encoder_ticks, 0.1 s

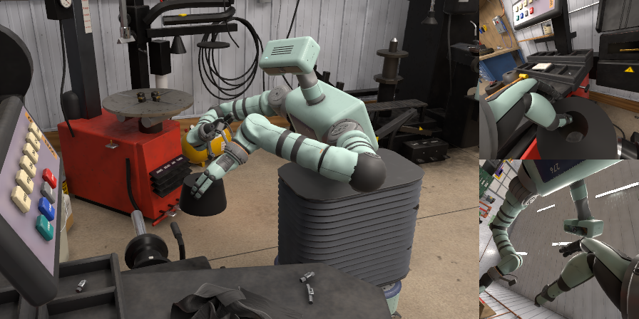R joints 73 60 -51 114 13 59 -27, 494 -10 918, 33 90 30, -80 9 60, 81, tips 13 -10 103, 18 89 104, 3 90 105. L joints 87 94 -43 120 -155 96 -92, 649 325 884, 50 -28 -82, -58 -81 -9, 24, tips 13 -21 104, 19 -56 105, 4 -59 105. Torso joints 38. Camera 878 1278 1403, -30 -86 -41, -95 33 1
2876,2731,1466,3347,2193,2715,1745,81,13,-10,103,18,89,104,3,90,105,3042,3112,1564,3409,286,3143,998,24,13,-21,104,19,-56,105,4,-59,105,38

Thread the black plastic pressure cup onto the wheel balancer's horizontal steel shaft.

2862,2708,1461,3338,2254,2685,1777,81,13,-10,103,18,89,104,3,90,105,3074,3056,1563,3436,297,3148,970,9,20,-60,85,17,-30,93,3,-45,100,38
